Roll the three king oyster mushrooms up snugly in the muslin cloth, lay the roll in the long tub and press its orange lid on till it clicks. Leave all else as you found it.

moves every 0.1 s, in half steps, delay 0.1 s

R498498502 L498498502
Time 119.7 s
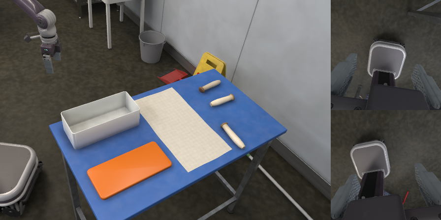C543 R356699454501600500493500400094e296609467 L393715530500600500494500400094e335624549

R498494502 L498494502
R498484502e500486500 L498484502e500486500
R498470500e502470500 L498470500e502470500
R498458500e500460500 L498458500e500460500
R498448502e496458501 L498448502e498458502
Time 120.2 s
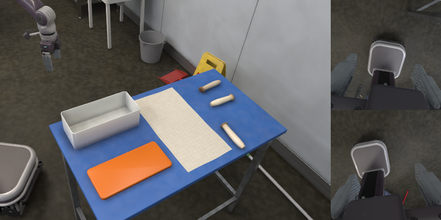C543 R356695454501600500493500400094e296606467 L393710530500600500494500400094e334621549

R498448502e498456502 L498448502e498456502
R498452502e500456500 L498452502e500456500
R498454502e500456500 L500454500e502456500
R498454500e500456500 L500454500e502456500
R498456500e500456500 L498456502e500456500
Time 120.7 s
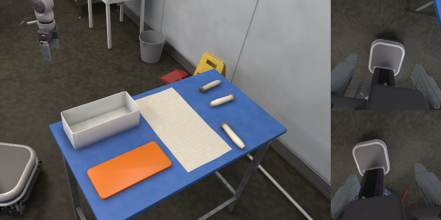C543 R356681454501600500493500400094e295593467 L393696530501600500494500400094e334608549

R498456502e500458500 L496456501e500456500
R498454502e500458500 L496454501e500456500
R498456502e502458500 L498456502e502458500
R498464502e504460499 L500464502e504460499
R500476502e506468499 L498476502e504470499
